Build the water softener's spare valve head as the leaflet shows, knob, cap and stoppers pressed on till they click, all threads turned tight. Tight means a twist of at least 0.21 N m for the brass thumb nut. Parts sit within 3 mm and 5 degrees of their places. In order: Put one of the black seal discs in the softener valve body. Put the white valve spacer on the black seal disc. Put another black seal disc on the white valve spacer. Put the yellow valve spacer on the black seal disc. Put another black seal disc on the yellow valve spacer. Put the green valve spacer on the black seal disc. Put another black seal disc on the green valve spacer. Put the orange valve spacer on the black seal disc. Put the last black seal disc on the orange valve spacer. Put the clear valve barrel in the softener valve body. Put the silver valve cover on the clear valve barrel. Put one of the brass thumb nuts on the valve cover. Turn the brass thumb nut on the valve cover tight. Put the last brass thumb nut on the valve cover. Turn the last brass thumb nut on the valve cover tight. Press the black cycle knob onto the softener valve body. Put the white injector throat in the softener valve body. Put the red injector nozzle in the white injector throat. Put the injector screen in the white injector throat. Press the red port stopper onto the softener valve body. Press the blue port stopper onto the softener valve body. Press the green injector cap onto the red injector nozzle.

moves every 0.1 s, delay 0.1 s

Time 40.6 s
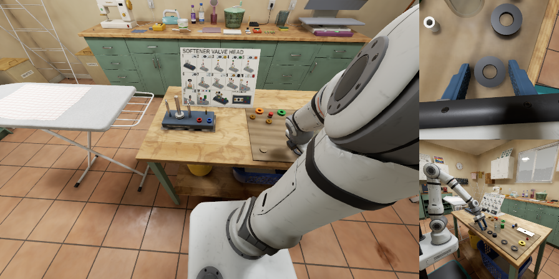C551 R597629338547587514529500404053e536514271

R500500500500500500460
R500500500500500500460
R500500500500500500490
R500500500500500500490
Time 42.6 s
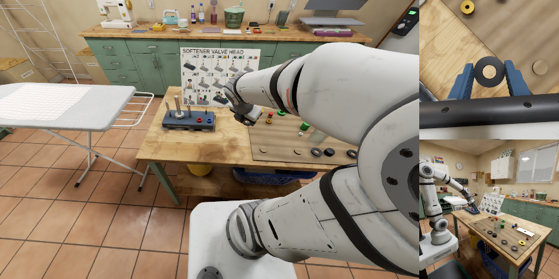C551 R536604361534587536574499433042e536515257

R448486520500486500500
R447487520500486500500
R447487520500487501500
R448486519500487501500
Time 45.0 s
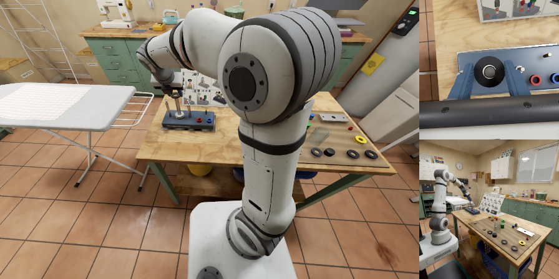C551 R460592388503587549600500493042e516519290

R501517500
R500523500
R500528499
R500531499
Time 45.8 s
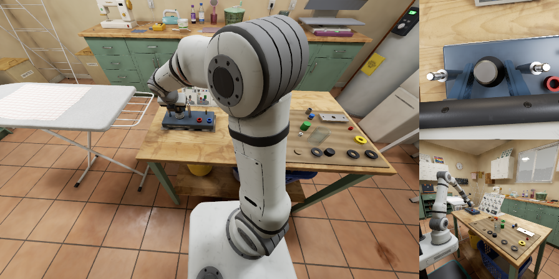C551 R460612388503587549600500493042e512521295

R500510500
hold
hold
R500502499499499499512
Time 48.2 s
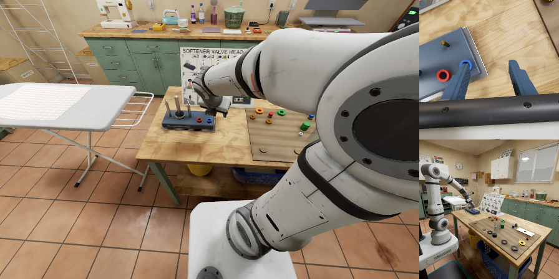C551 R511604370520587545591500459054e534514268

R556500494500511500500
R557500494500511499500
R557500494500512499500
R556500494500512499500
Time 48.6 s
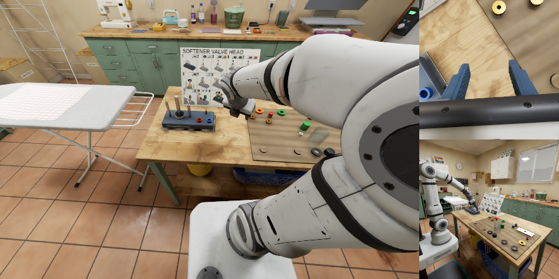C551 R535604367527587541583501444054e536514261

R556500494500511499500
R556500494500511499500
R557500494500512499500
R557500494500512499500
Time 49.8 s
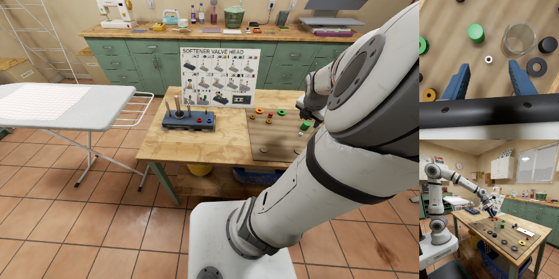C551 R606604359543587523546500411054e537514272

R557501494500511499500
R556501493500511499500
R556501493500512499500
R556502493500513499500
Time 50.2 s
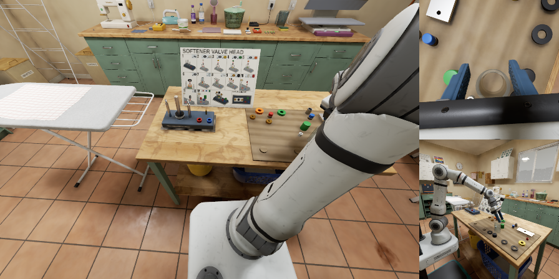C551 R630605356547587515530500405054e546516281

R556505493500514499500
R555508493500513499500
R554512494500510500500
R552516494500508500500
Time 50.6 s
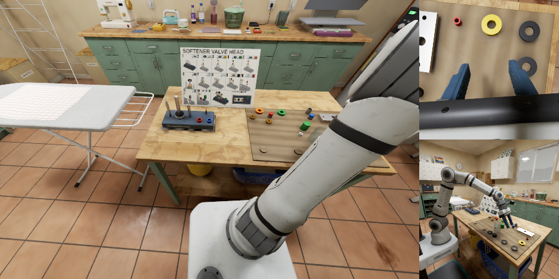C551 R653607353549587506512500401054e560520290

R550519494500508499500
R542518496500507499500
R532515497500505499500
R520510498500504499500
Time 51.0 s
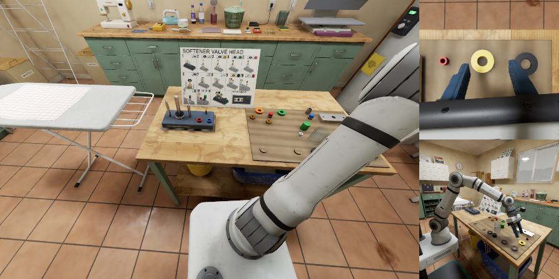C551 R672615351549587500501500400054e574528298

hold
hold
hold
hold
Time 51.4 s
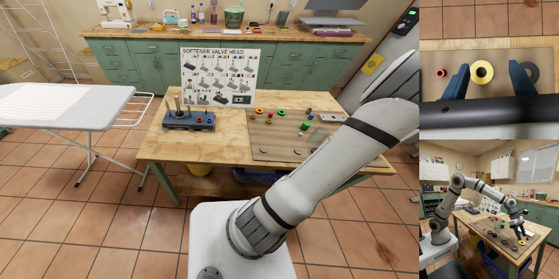C551 R676616350549587499498500400054e578530299

R501508504
R500516507
R500523510
R500524510
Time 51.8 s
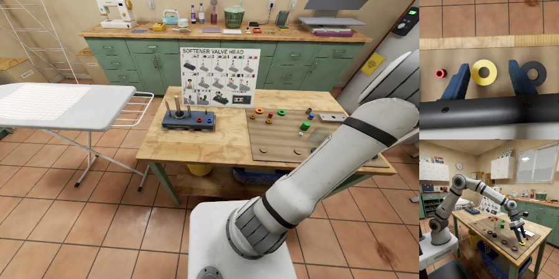C551 R676621352549587499498500400054e579532301

R500523506
R500518502
R500509500
hold
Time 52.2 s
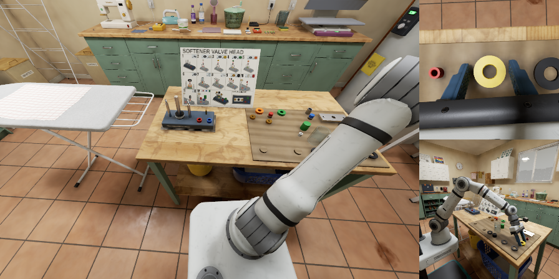C551 R676629355550587499498500400054e583535304

hold
R500502500500500500460
R500502500500500500460
R500502500499500500460
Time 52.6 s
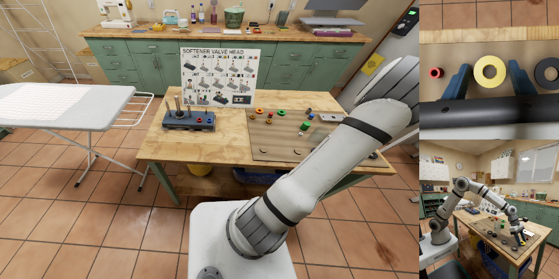C551 R676629355550587499498500400054e583535304

R500502499499500501460
R500502499500500501490
R500502499500500500490
R500495499499500500490
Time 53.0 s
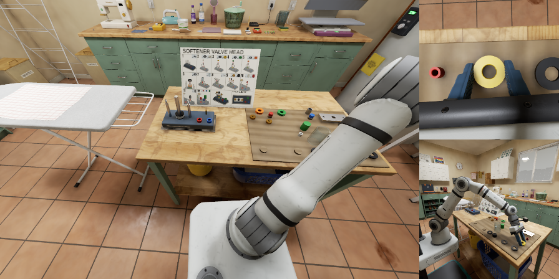C551 R676629355550587500498501400042e583535304

R498484499
R489472502500498500500
R474467504500495500500
R462468507500492500500
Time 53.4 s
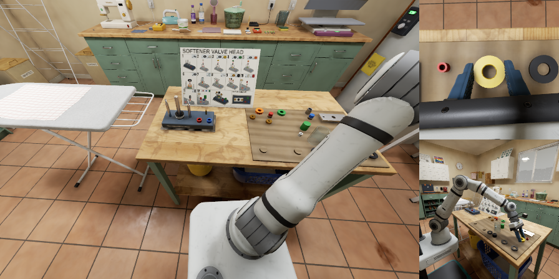C551 R674623355550587500500500400042e579532303

R455471508500491500500
R451476508500491501500
R448480509500491501500
R447485509500490501500
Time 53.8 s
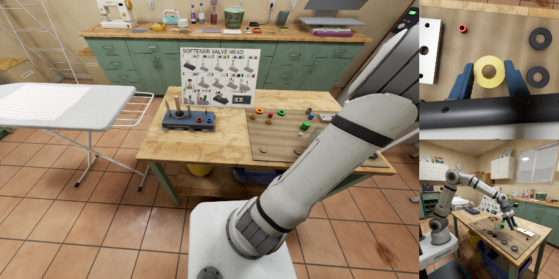C551 R653610358549587507514500401042e565523296

R446488510500488501500
R445491510500487501500
R445493510500488500500
R445493510500488500500
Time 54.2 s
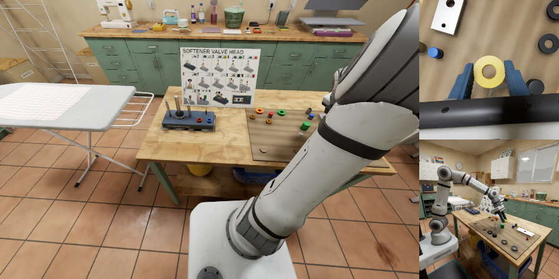C551 R629605362547587515531500405042e551518287

R444493510500488501500
R444493510500489501500
R444493510500489501500
R444494510500489501500
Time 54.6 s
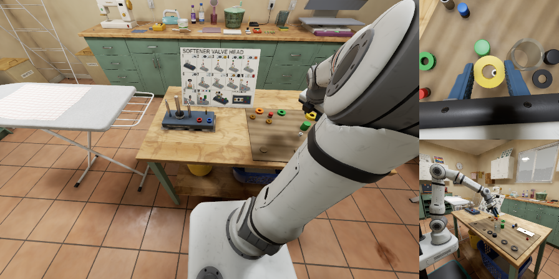C551 R606602366545587523546500411042e541515278

R444494509500489501500
R444493510500488501500
R444493510500488501500
R444494510500489501500
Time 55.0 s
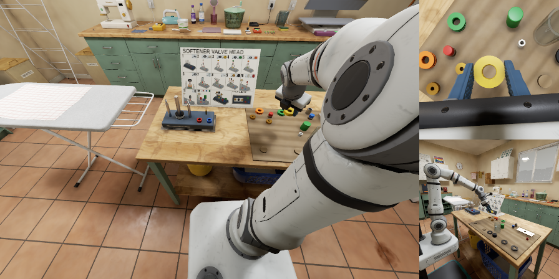C551 R582599370540587530561500421042e535514270

R444493510500489501500
R444493510500488501500
R443493510500488501500
R443493510500488501500
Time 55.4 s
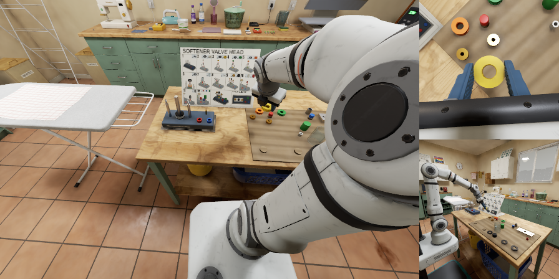C551 R558596374534587536573500432042e534514265

R443493510500489501500
R443493510500489500500
R443494510500488500500
R443494510500488501500
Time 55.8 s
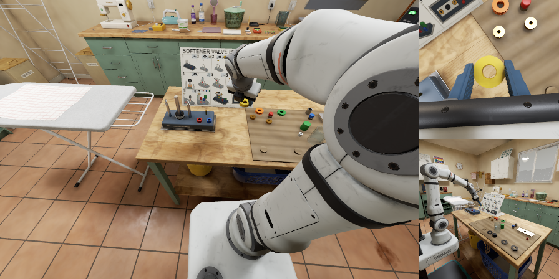C551 R537593377529587541582499443042e534514266

R443493510500489501500
R443493510500489501500
R443493510500488501500
R443493509500487501500
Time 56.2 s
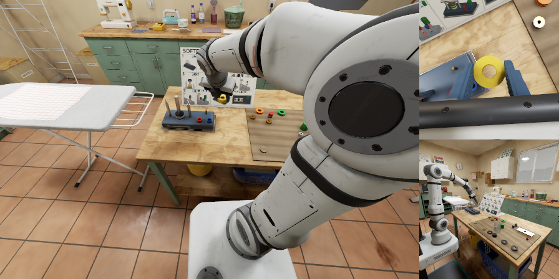C551 R510590381521587545591499460042e533514271

R442493509500485501500
R443493509500486501500
R443492509500489501500
R444492509500491500500
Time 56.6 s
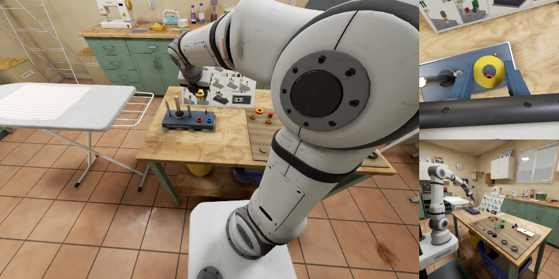C551 R485587384511587548598500478042e528515278

R446492509500491500500
R454493508501492501500
R467494505501494501500
R480496503500496501500
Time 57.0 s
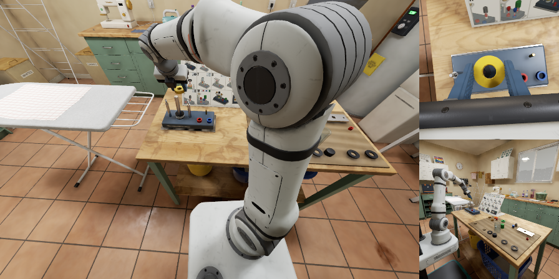C551 R464584388505587549600500490042e519517287

R490498501
R496500501500499500500
hold
hold
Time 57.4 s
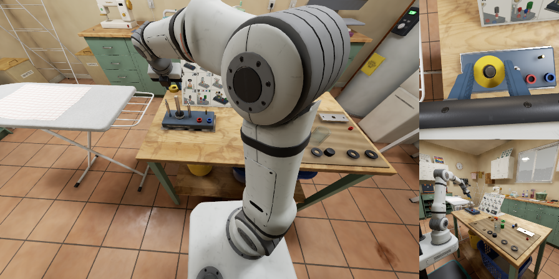C551 R460583388503587549600500493042e517518289

R501499500
hold
hold
R500500500
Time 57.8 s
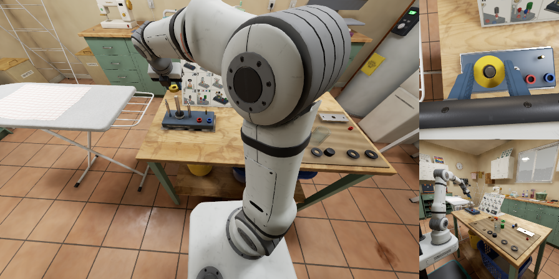C551 R460583388503587549600500493042e517518289

R500505500
R500514499
R500518499
R499516500
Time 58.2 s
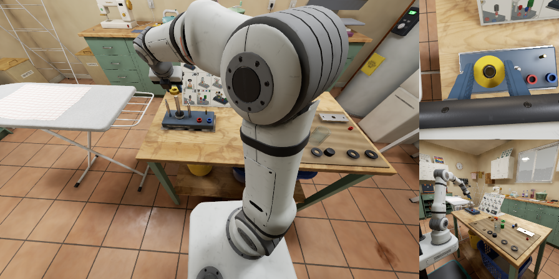C551 R460586388503587549600500493042e516518289

R500513500
R500511500
R500513500
R500520500
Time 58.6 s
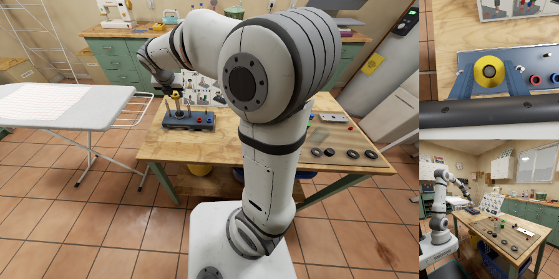C551 R460592388503587549600500493042e516519290

R500527500
R500531500
R500531500
R500531500
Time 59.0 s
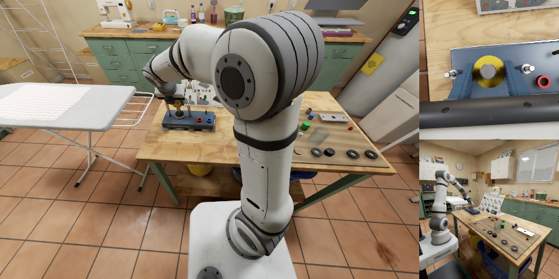C551 R460604388503587549600500493042e514520292

R500527499
R500520499
R500512499
hold
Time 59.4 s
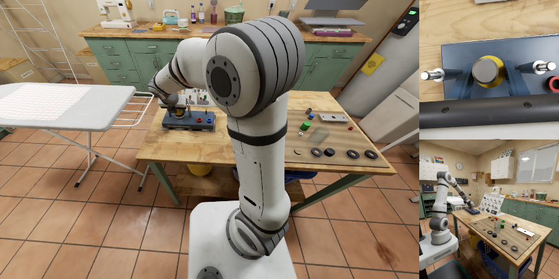C551 R460615388503587549600500493042e511521295

hold
R500500500
hold
R500500500500500500512
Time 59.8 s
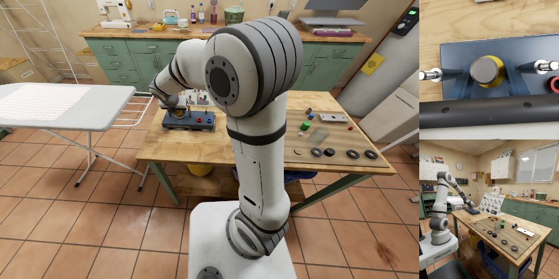C551 R460615388503587550600500493042e511521296

hold
hold
hold
hold
